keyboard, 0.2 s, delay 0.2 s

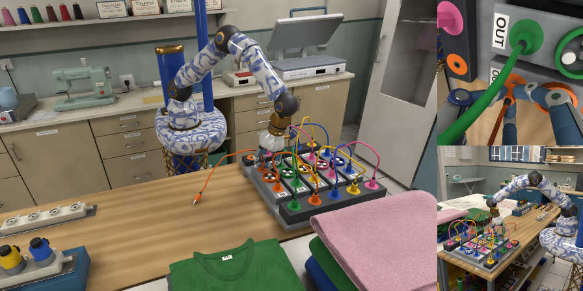R 130 534 809, -24 96 17, -6 16 -99, 9, tips 0 -13 143, 11 6 143, -12 6 144. Base. Camera 612, -3 48 88, 100 7 0

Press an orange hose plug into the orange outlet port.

> f7 z19 thumb 2 -1 2 index -8 -3 -12 middle 0 7 5
